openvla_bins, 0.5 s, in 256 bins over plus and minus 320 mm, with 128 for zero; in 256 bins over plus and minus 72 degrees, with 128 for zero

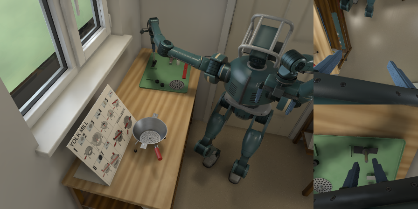R -23 -413 1751, -1 71 71, -9 -70 70, 32. L 463 3 943, 0 72 69, 82 40 -41, 110. Base. Camera 1054, 0 -72 -69

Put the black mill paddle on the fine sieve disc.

129 133 134 128 128 128 74 128 128 128 128 128 128 255 128 128 128
